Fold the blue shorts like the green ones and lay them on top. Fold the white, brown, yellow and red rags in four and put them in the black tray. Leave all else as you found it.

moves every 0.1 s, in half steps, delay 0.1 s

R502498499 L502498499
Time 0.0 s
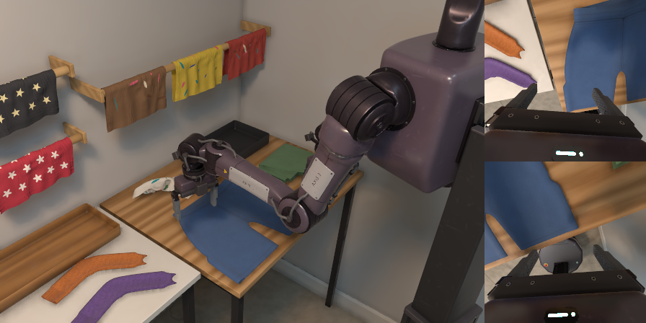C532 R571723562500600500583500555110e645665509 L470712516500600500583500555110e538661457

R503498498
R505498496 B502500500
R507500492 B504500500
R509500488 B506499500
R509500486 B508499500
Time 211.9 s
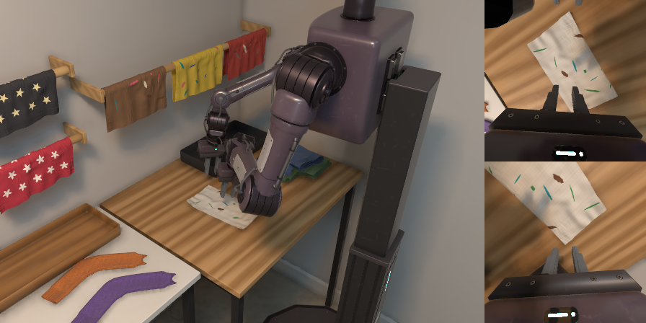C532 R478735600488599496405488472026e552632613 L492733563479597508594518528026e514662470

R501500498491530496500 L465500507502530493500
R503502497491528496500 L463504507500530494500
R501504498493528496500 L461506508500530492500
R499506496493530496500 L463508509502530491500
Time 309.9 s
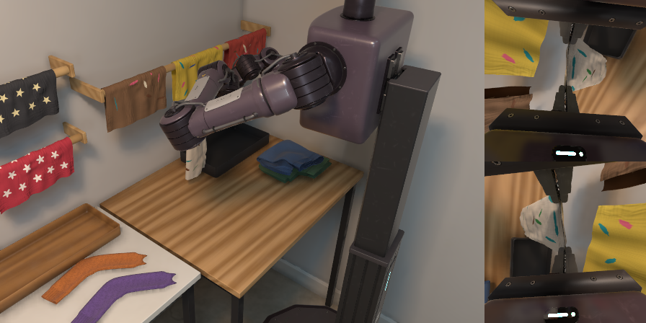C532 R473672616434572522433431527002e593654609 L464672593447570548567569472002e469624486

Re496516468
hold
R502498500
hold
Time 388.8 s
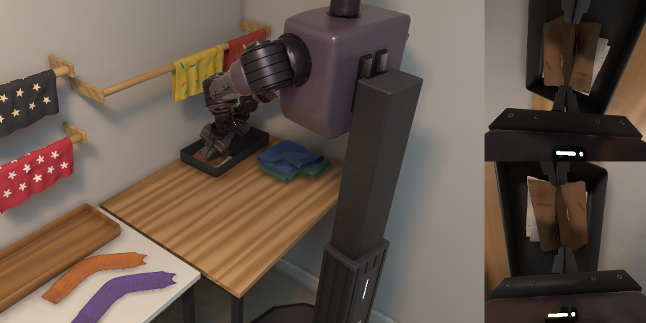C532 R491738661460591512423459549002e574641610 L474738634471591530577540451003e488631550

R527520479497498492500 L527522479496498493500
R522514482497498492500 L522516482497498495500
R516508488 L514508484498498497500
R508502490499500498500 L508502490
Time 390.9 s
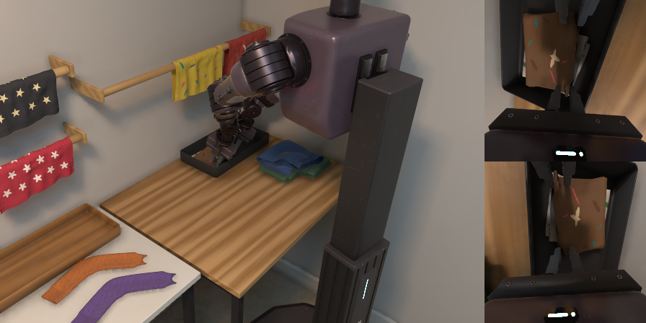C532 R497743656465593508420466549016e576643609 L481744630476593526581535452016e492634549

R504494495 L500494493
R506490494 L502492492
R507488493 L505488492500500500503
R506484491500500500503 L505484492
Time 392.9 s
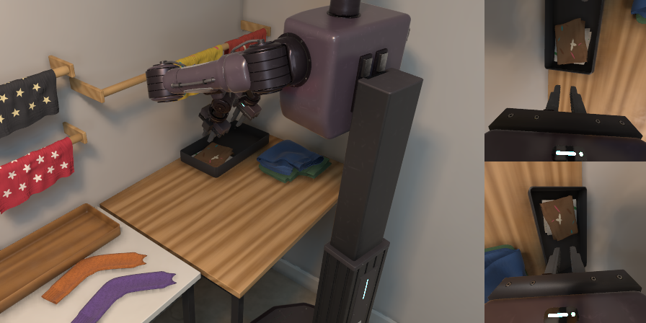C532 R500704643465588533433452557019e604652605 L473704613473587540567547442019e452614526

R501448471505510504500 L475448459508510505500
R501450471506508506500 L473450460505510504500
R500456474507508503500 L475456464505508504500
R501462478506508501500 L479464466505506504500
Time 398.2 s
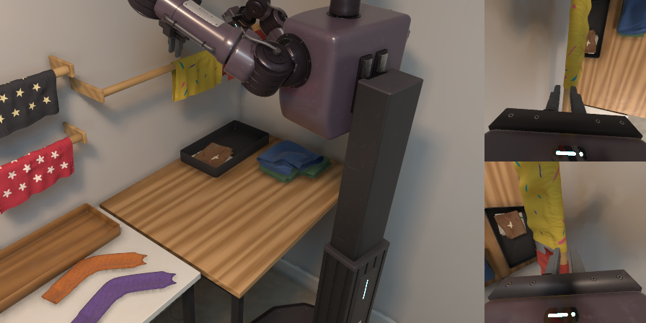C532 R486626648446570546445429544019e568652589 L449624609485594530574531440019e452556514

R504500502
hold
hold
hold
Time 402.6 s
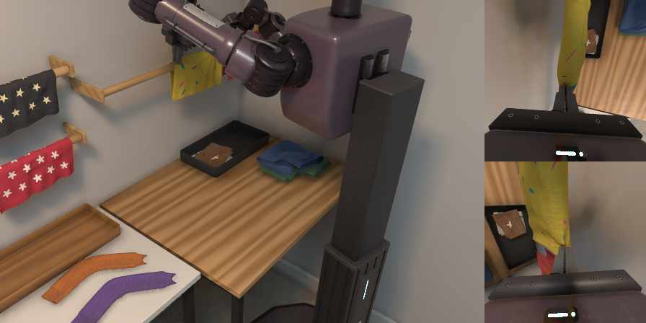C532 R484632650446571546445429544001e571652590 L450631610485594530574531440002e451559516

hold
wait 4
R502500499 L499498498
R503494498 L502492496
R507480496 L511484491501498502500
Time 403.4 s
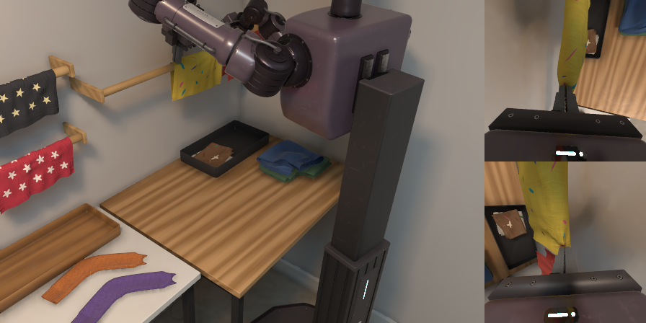C532 R485632650446571546445430544001e571652590 L450631610485594530574531440002e451559516

R511466491501500502500 L523474483502498503500
R527458476504500507500 L539464471508500509500e506474475
R546460464506500510500 L551460461511502514500e510462463
R556474458505500508500 L557472455512502516500e508472467
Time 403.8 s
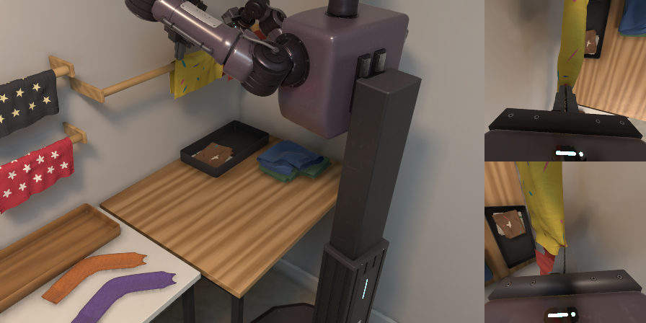C532 R486626648445570546446428544001e569652588 L454627607481593533573535442002e451555512

R560492456504500507500 L555492456511502514500e501488476
R558510457501502506500 L553510460510504513500e498498482
R558524457501502506500 L552524463509506511500e498502489
R556534458500500504500 L549534465509506511500
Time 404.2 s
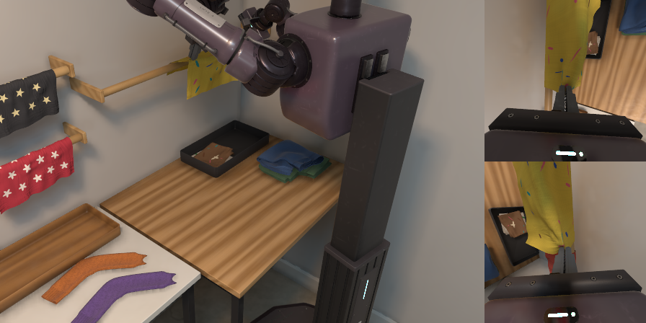C532 R499624638441564549451424541001e576658579 L466624597472586542567549444002e452551504

R553538460499500506500 L544536468508506509500
R544540468498502504500 L531538478505506508500
R533540477493504500500 L519542488503506505500
R526546486488504496500 L511548498500508500500
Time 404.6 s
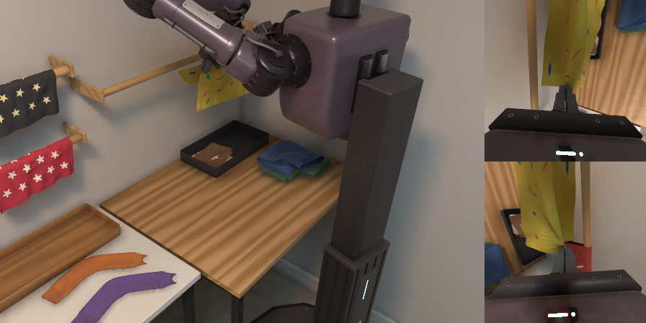C532 R510632630439562549454422542001e591664568 L474632591468581548561557444002e451552505

R521552489487504494500 L508552505495508496500
R522558491487504491500 L507556507495508496500
R525560494487506491500 L511558507495508496500
R527566497486506492500 L515564509495508496500
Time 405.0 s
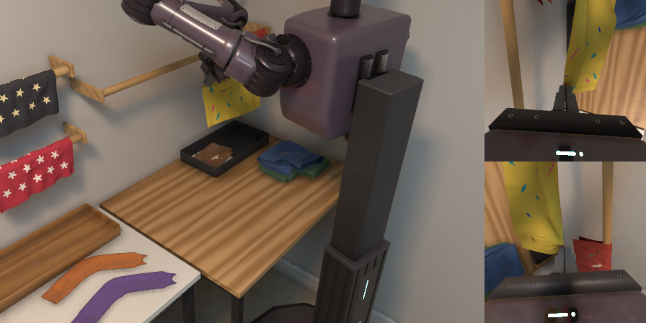C532 R515643627444569545452428551001e598665561 L476644592472583548558555440002e449558508

R528570499486504492500 L518570510495510496500
R525576503486504492500 L517574513497510495500
R522580505486504492500 L516576514497508495500
R519574507489504493500 L514574515498506497500e500538533
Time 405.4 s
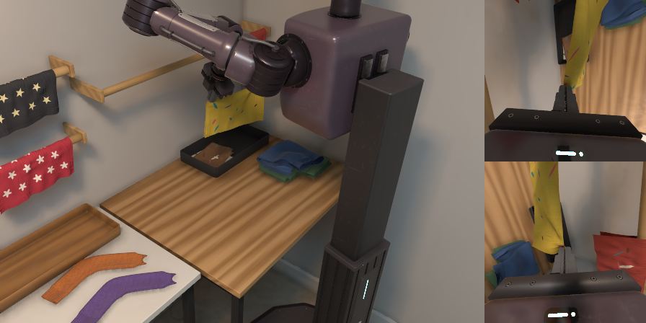C532 R520659627450577539450437560001e602665554 L479659594478586547556550434002e447567515

R515564509490504495500 L513566513496506498500
R511552507492504495500 L513550509496506498500
R509536504495502496500 L510534505
R507518500 L506516501
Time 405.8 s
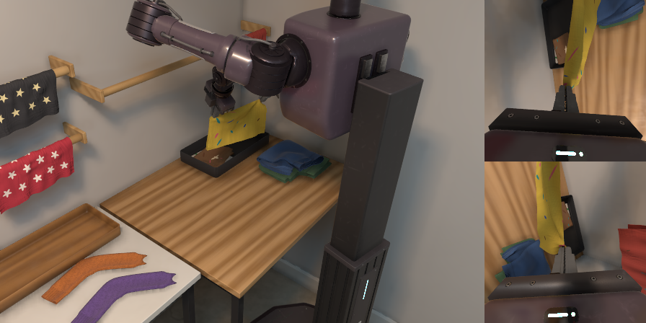C532 R523674629454582534449445566001e604664550 L481674597482587545554547430002e447575521

hold
hold
L501498497
hold
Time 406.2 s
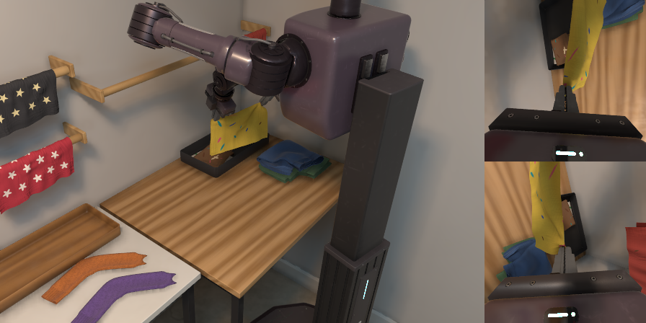C532 R524677629455583533449446567001e605664550 L482676598483587545554547430002e447576522

hold
R502498499 L503500501
L503500501
hold
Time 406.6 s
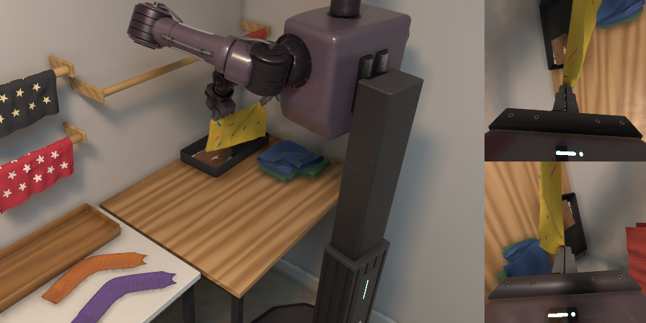C532 R524677630455583533449446567001e605664550 L482677598483587545554547430002e447576522

L502498499
hold
hold
hold
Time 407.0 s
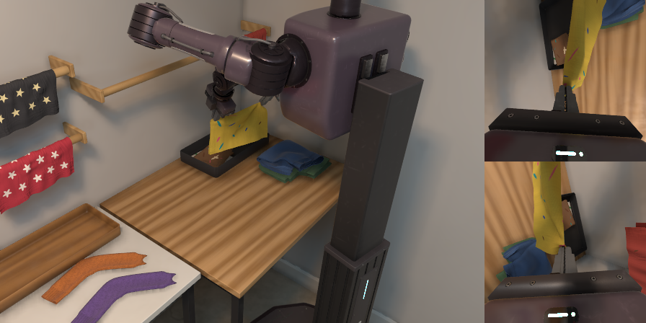C532 R524676630455583533449446567001e605664550 L482677598483587545554547430002e447576522

B500500502
B498499511
B496497527
B493495544
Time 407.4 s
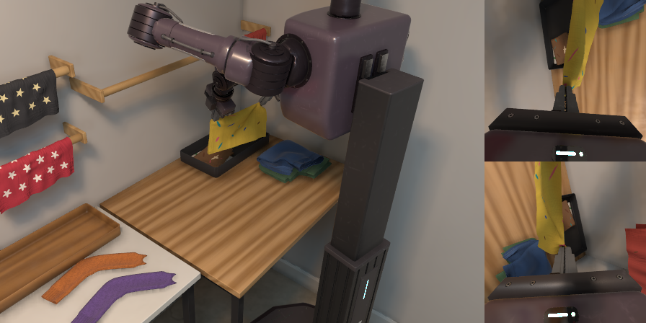C532 R522677629455583533448446566001e604664551 L481677597482588545555547431002e448576521

B491494556
B490493562
R503498497 B491493562
B492494556
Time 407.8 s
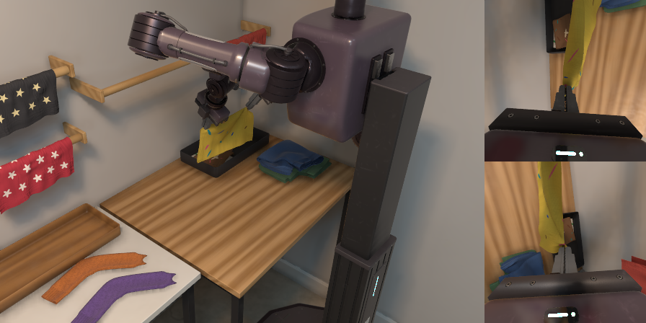C532 R509676618450583525438446557001e603664554 L473677580475587542565547440002e452576500

B494495544
B496496529
B498499512
hold
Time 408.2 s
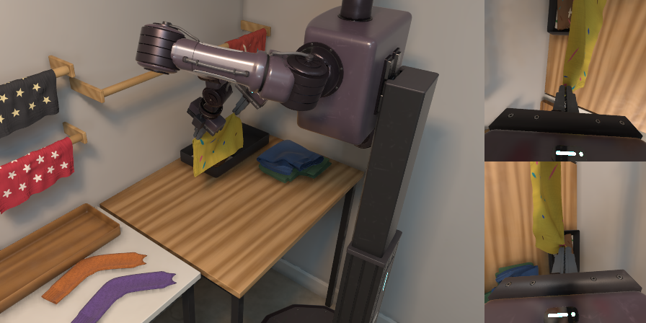C532 R499676608447583518431446548001e600664558 L469677565470587538573547450002e459576483

hold
hold
hold
hold
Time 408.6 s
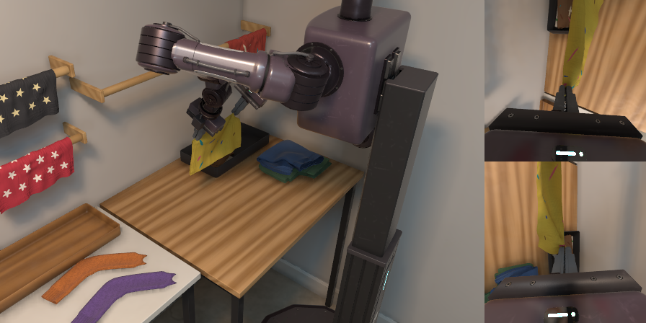C532 R498677608447583518431446548001e600664558 L468677565470588538573547450002e459576482

hold
hold
hold
hold
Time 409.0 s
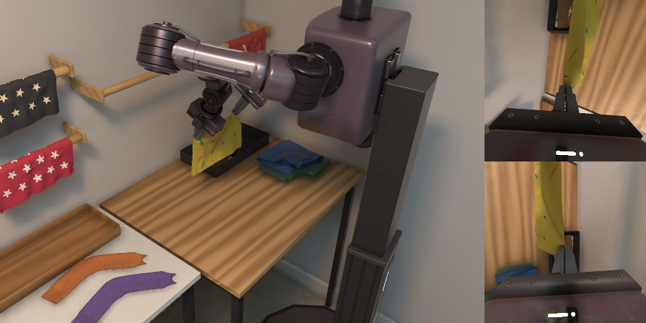C532 R498676608447583518431446548001e600664558 L469677565469587538573547450002e459576482

hold
hold
hold
hold
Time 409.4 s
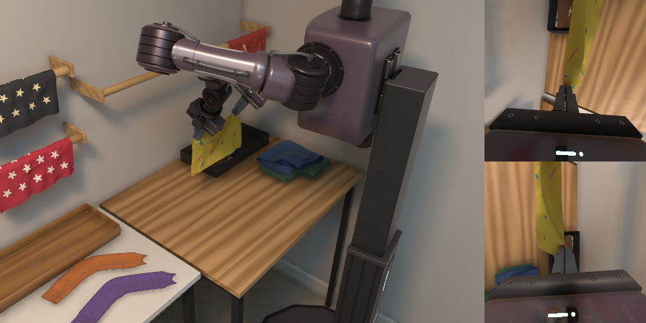C532 R498676608447583518431446548001e600664558 L468677565469587538573547450002e459576482

hold
R510508498498506499500 L499508506498506499500
R518518498493512498500 L497516513498514499500
R526526498489518497500 L495526522495520497500
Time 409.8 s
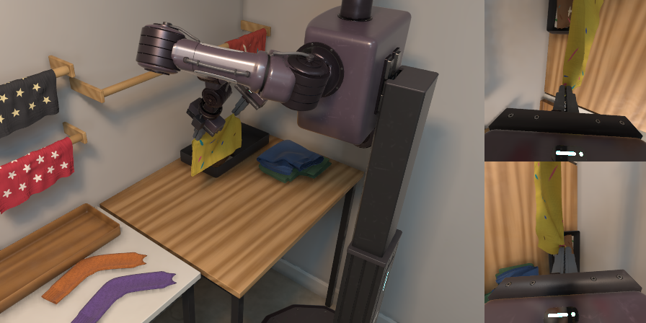C532 R499677608448583518431446549001e601664559 L468677566471588537572546448002e459577483

R532532494487524497500 L493532529493526496500
R533536492486526495500 L493534531493528496500
R532536494484526496500 L494534532493528496500
R529534493484526496500 L496532532493528496500
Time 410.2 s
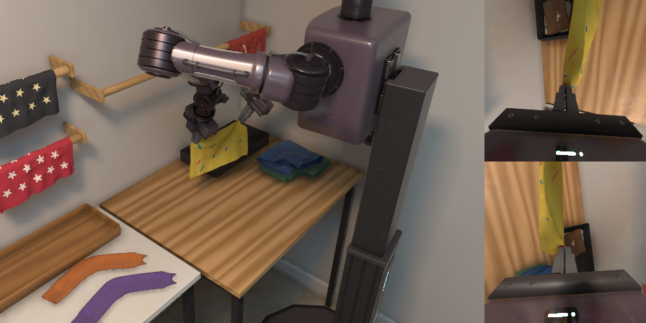C532 R505684607453586518440454565001e609664561 L466684572480590538562541434002e459580486

R528532489486528495500 L497530532493530496500
R526530489486528495500 L497528530493530496500e504532532
R524528490484526496500 L497526532493528496500
R521526486487526497500 L501526531493528498500
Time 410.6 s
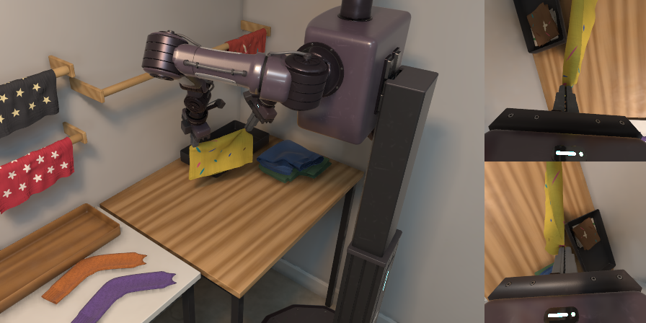C532 R511692605460590518454464581001e615662562 L465692579492593535547535419002e460585493

R519524485489528497500 L502522533494528499500
R517520485491528496500 L503520538492528502500
R515518486491528498500 L508518541492530502500
R515516486494530499500 L511516545492528502500
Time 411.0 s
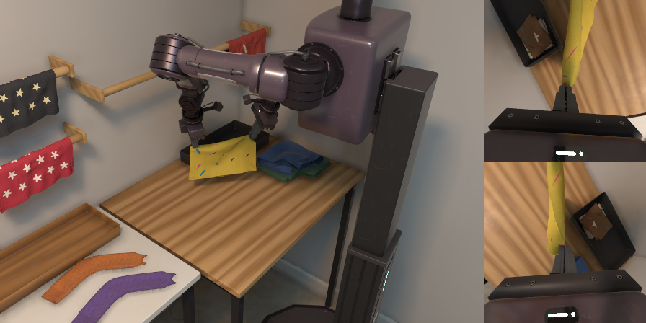C532 R515697602466593517471473592001e619661566 L465697587500595530528529409002e463589503

R515516484493530498500 L509514545493528504500
R513514485493530498500 L511514545493530504500
R508514482494530499500 L511514543493528504500e542528562
R509514479493530498500 L510514541493528504500e545538559
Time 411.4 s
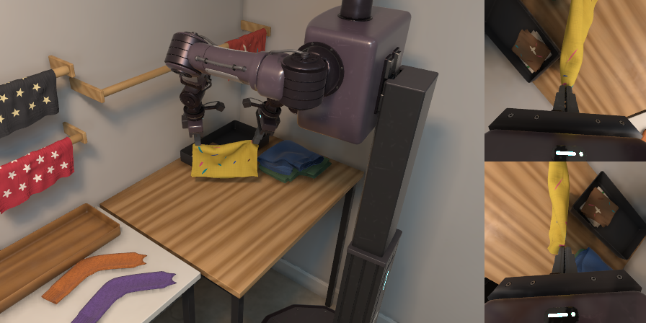C532 R517701599471594519493478597001e622660576 L467701597504597524506524403002e470592517

R510516481493530498500 L511516534492528502500e551540557
R507518480493528498500 L509516529492528502500e557544556
R507520478494528499500 L507518521493528504500e561542549
R505522472494524499500 L505522505495524503500e548536536
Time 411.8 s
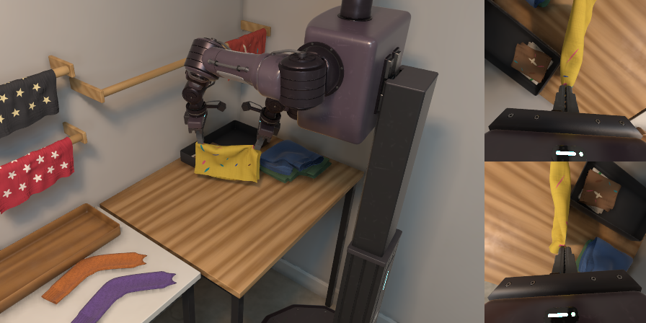C532 R519705596478595520515483597001e622659584 L469705606507598517484517403002e481600529

R502528467496516499500 L500526490497516503500e531534517
R491534457498508499500 L489534466498508500500e500528492
R483540447 L484542444e471524468
R482544445502500500500 L483544438502500501500e459526459
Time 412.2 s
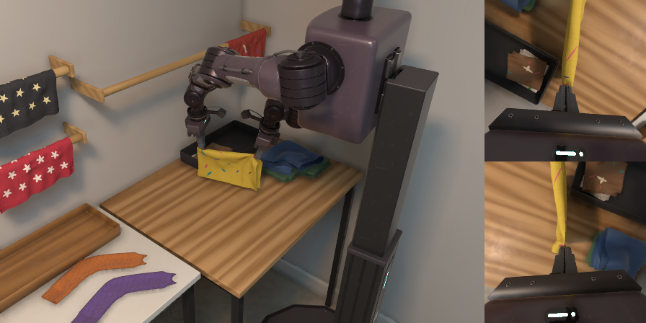C532 R519712589481596520528486595001e618659589 L469712605508599512471514405002e487606532

R483544449504500499500 L485544446504500499500
R489544453504500499500 L488544451506500499500
R491544455504500499500 L491544455506500499500
R489544453504500501500 L491546455506500499500
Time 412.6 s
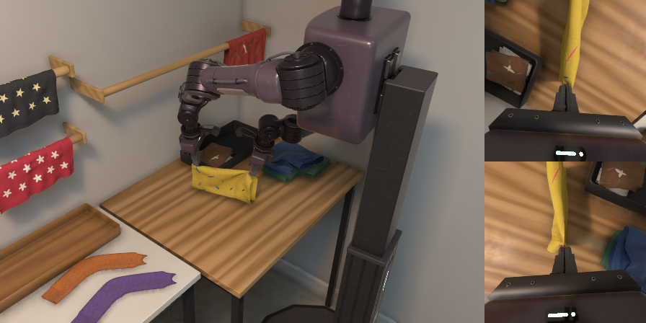C532 R515722578482596522529483594001e610660594 L465722593508599515471516406002e478611522

R489546453506500499500 L489546455506500499500
R488546453506500499500 L488546453506500499500
R487546454504500499500 L488546453506500499500
R488548453506500499500 L488548453506500499500
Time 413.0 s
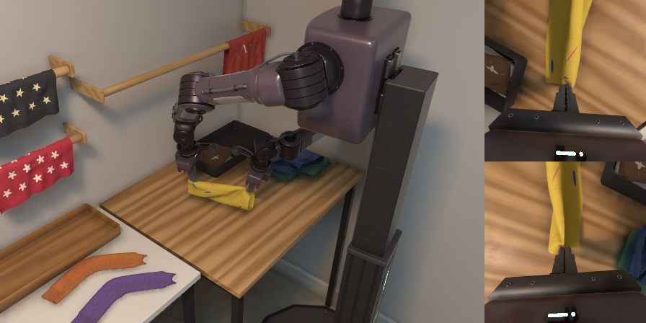C532 R513733568483595527529479593001e599661593 L462733584510598519472521406002e474617514

R489548453506500499500 L489548453506500499500
R489544453506498499500 L489544453508500498500
R490536453506500499500 L489536453508500498500
R489524453508500498500 L489524453510500498500
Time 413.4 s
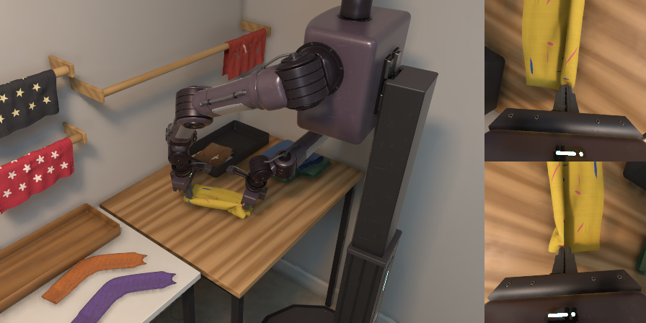C532 R510744558484594531528474593001e589663586 L459744574511597524472526407002e473623507

R489514457510500498500 L492512459512500497500
R492506467510500498500 L492506467510500498500
R494500477508500498500 L494500477506500499500
R499500488 L499498488504500499500
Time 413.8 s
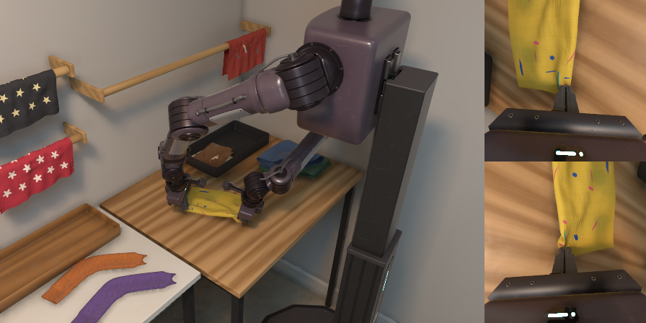C532 R507748549486592538527467590001e579663578 L456748565513594531473533410002e470625497

hold
L504498501
hold
hold
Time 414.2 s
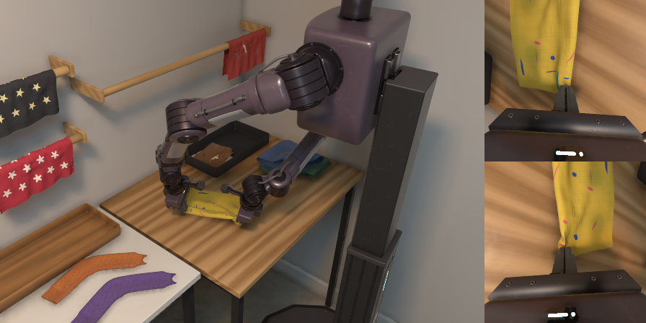C532 R506748548486591539527466590001e577663576 L456748563513594532473535410002e469625495

hold
R501498498500500500517 L501498498500500500517
R501496498500500500529 L501496496500500500529
R501494498 L501494496
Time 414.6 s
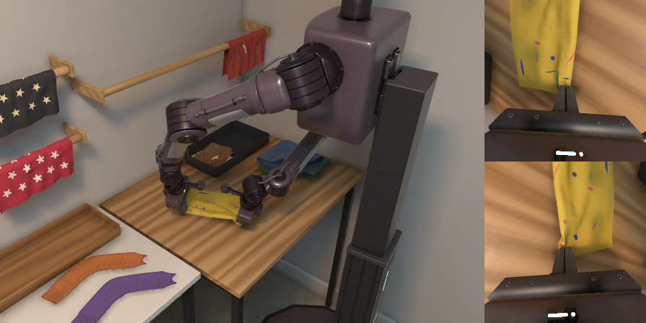C532 R506748548486591539527466590001e577663576 L456748563514594532473535410002e469625495

R501494496498500500500 L501494496498502500500
R501496498487502497500 L504496499489502505500
R504500501476502496500 L505498503479500507500
R505500505470502497500 L503498505473500509500
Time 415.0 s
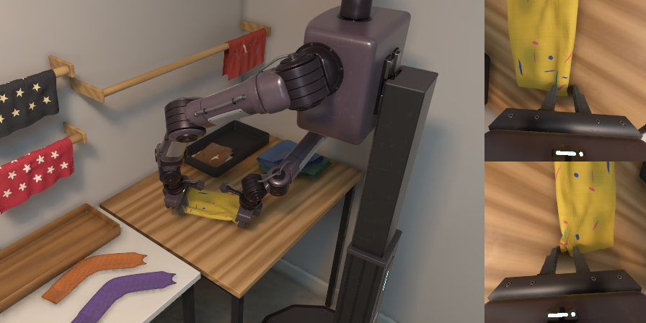C532 R506747547488593535527469591030e579663576 L456747562513595529472531409031e469624496

R505500505470502497500 L505500503473500509500
R503502503472502497500 L504502501475500508500
R502502501476502496500 L502502500477500508500e542522553
R502502500487502497500
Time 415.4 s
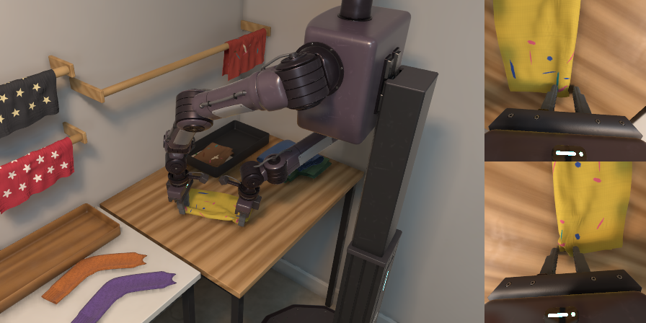C532 R506748548491599514528489595030e590665572 L456748563507599510471511405031e474624508

L503500497496500501500
hold
R500498500
hold
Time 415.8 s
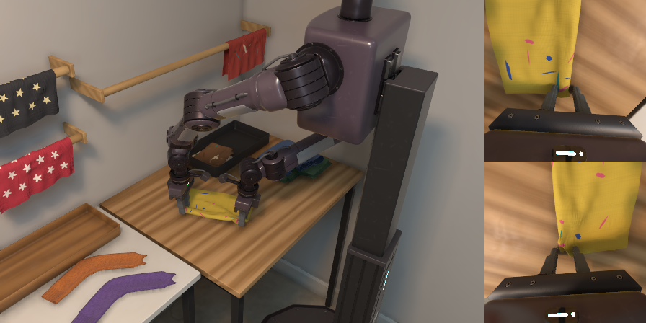C532 R506748548492599508529494596030e592666569 L456748563505600504471505405031e478626512

hold
L504496499
hold
hold
hold
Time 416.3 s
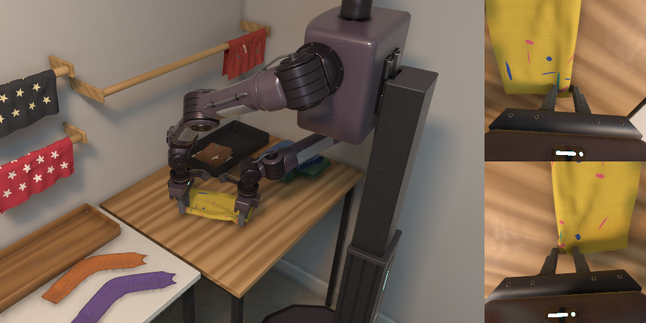C532 R506748548492599508529494596030e592666569 L456748563505600504471505405031e477626511

R502504500 L501502498
R502510500 L503508497
R502510500 L504510499
R502508500 L502508500
hold
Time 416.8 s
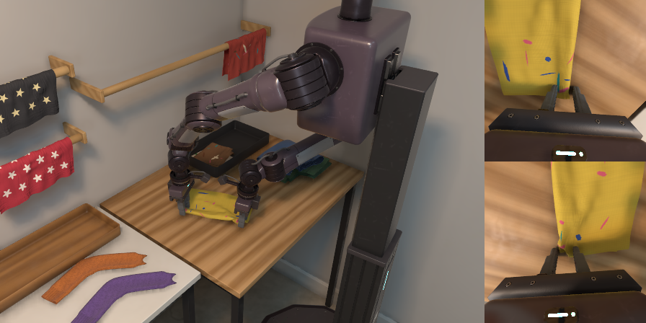C532 R506750548492599508529494596030e592666569 L456750563505600504471505404031e479628512

hold
R502500500
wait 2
L503500497
R502502500500500500494 L503500497500500500494
hold
L504500499
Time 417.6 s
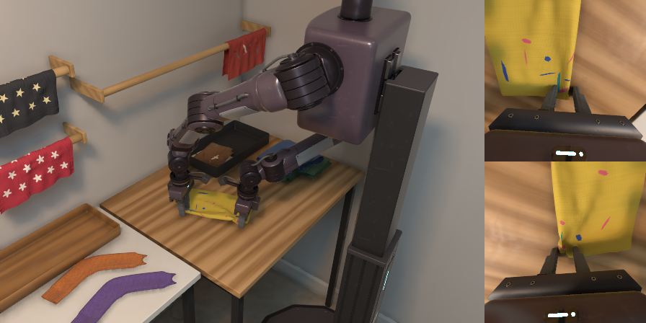C532 R506750548492599508529494596030e591665569 L456750563505600504471505405031e480628513

hold
hold
hold
L503500495498500500497
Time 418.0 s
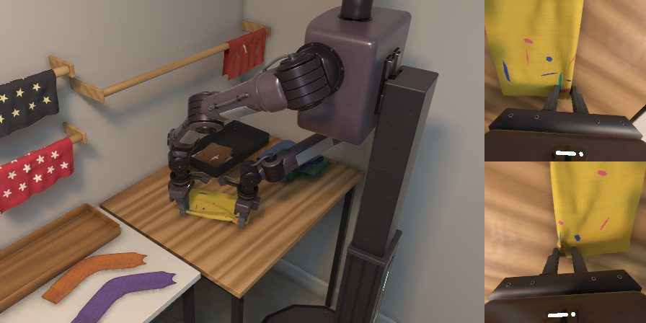C532 R506750548492599508529494596024e591665569 L456750563505600504471505405025e480628513

hold
hold
hold
R502502501500500502493 L501500496500500500496
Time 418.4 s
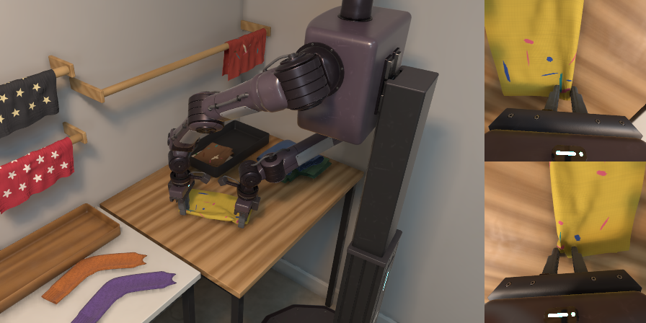C532 R506750548492599508529494596024e591665569 L456750563505600504471505405022e480628513

R502502500
R501502496500500500490 L500500492500500500493
R501502494 L500500490
R500502492 L500500490
